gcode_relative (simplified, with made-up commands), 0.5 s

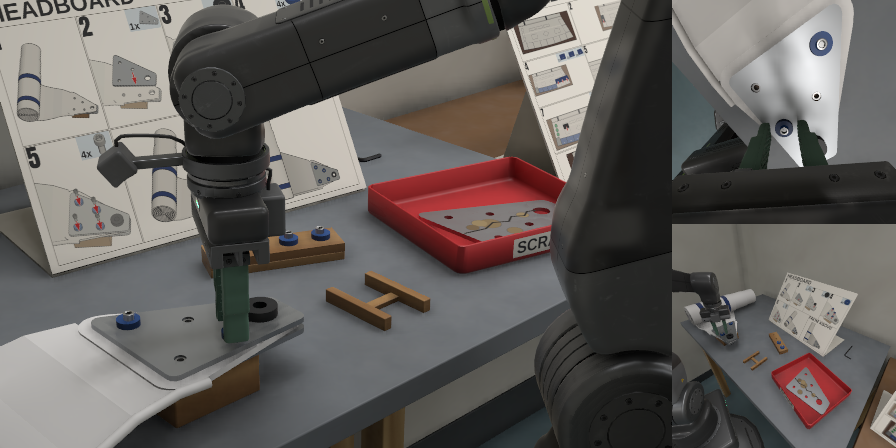R 262 253 74, 0 0 -100, 97 -23 0, 30. Base. Camera -519 575 530, 81 -44 -40, -47 -88 1

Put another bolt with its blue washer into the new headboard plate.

G91 G1 X30.5 Y-22.9 Z23.9 A0.4 B-0.2 C26.3 S29.5
